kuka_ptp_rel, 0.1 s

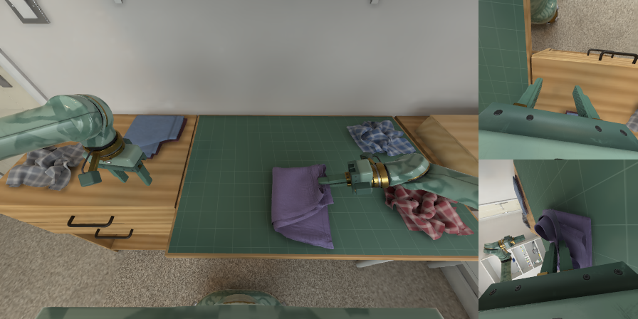R joints 56 70 -78 94 -47 56 -28, 443 -256 854, 13 87 -47, -5 -47 -88, 6. L joints 84 64 -83 121 115 -106 82, 417 283 912, 0 -1 -100, 14 99 -1, 60. Torso joints 296. Base. Head 0 52. Camera 158 0 1325, 62 0 -78, 0 -100 0

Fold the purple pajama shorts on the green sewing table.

R: PTP_REL {A1 0.72, A2 -0.04, A3 -0.98, A4 -0.15, A5 -0.21, A6 -0.17, A7 0.31}
R: GRIP(5.8)
